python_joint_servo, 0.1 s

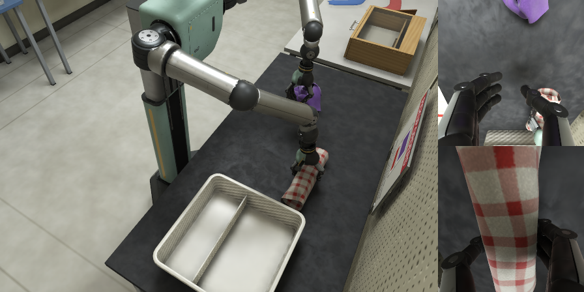R joints 83 1 -123 52 -52 3 -31, 669 -50 37, 21 0 -98, -98 2 -21, 65, tips 0 -47 145, 23 37 147, 0 37 147, -23 36 147. L joints 107 45 -125 112 -58 4 -26, 492 218 172, 4 -12 -99, 100 -1 4, 32, tips 0 26 145, 23 -24 146, 0 -24 147, -23 -24 146. Torso joints 823. Base. Camera 757 -920 1147, -33 56 -76, 86 52 0
right.servo_j([1.443, 0.018, -2.144, 0.913, -0.910, 0.051, -0.539])
right.gripper.move(0.065)
right.move_thumb(0.000, -0.047, 0.145)
right.move_index(0.023, 0.037, 0.147)
right.move_middle(0.000, 0.037, 0.147)
right.move_ring(-0.023, 0.036, 0.147)
left.servo_j([1.871, 0.794, -2.175, 1.963, -1.008, 0.069, -0.461])
left.gripper.move(0.032)
left.move_thumb(0.000, 0.026, 0.145)
left.move_index(0.023, -0.024, 0.146)
left.move_middle(0.000, -0.024, 0.147)
left.move_ring(-0.023, -0.024, 0.146)
torso.move(0.823)
base.move(0.000, 0.000, 0.000)

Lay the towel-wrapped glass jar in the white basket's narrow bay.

right.servo_j([1.451, 0.025, -2.139, 0.932, -0.915, 0.044, -0.533])
right.gripper.move(0.051)
right.move_thumb(0.000, -0.019, 0.140)
right.move_index(0.023, 0.020, 0.144)
right.move_middle(0.000, 0.021, 0.144)
right.move_ring(-0.023, 0.020, 0.144)
left.move_thumb(0.000, 0.025, 0.145)
